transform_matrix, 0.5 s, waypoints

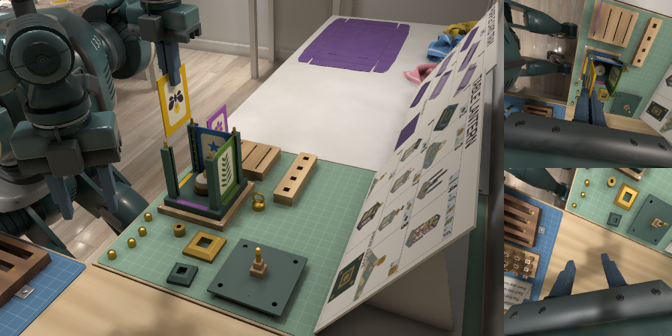R 376 -276 201, 0 0 -100, 82 58 0, 45. L 333 2 260, 0 0 -100, 100 -1 0, 2. Base. Camera 761 -589 563, -35 74 -57, 91 41 -3
right matrix: -0.579 0.815 0.004 0.376 0.815 0.579 -0.001 -0.276 -0.003 0.002 -1.000 0.201; gripper: 0.045
left matrix: 0.008 1.000 0.000 0.333 1.000 -0.008 -0.005 0.002 -0.005 0.000 -1.000 0.260; gripper: 0.002
base: 0.000 0.000 0.000

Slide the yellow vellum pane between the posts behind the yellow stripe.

left matrix: 0.009 1.000 -0.001 0.332 1.000 -0.009 -0.005 0.003 -0.005 -0.001 -1.000 0.247; gripper: 0.004
